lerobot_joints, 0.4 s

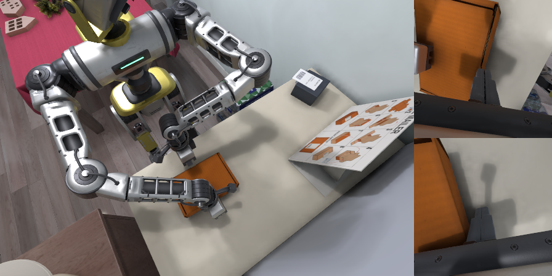R joints 82 9 -111 65 84 -50 -25, 556 -2 25, 25 18 -95, 97 -9 24, 0. L joints 90 13 -105 112 69 -78 9, 370 -11 107, 25 -2 -97, -97 6 -25, 0. Torso joints 414. Base. Camera 611 -49 800, -37 20 -91, 57 82 -5
{"right_j1.pos": 81.7, "right_j2.pos": 9.0, "right_j3.pos": -111.0, "right_j4.pos": 64.7, "right_j5.pos": 83.6, "right_j6.pos": -49.7, "right_j7.pos": -24.8, "right_grip.pos": 0, "left_j1.pos": 89.6, "left_j2.pos": 13.1, "left_j3.pos": -105.1, "left_j4.pos": 111.5, "left_j5.pos": 69.3, "left_j6.pos": -77.8, "left_j7.pos": 8.8, "left_grip.pos": 0, "t1.pos": 414.4, "forward.pos": 0.0, "left.pos": 0.0, "turn_left.pos": 0.0}

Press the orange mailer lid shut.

{"right_j1.pos": 80.9, "right_j2.pos": 8.9, "right_j3.pos": -111.5, "right_j4.pos": 64.7, "right_j5.pos": 82.4, "right_j6.pos": -48.4, "right_j7.pos": -23.5, "right_grip.pos": 4, "left_j1.pos": 89.2, "left_j2.pos": 14.5, "left_j3.pos": -100.3, "left_j4.pos": 100.1, "left_j5.pos": 85.6, "left_j6.pos": -79.5, "left_j7.pos": -7.8, "left_grip.pos": 5, "t1.pos": 416.0, "forward.pos": 0.0, "left.pos": 0.1, "turn_left.pos": 0.0}
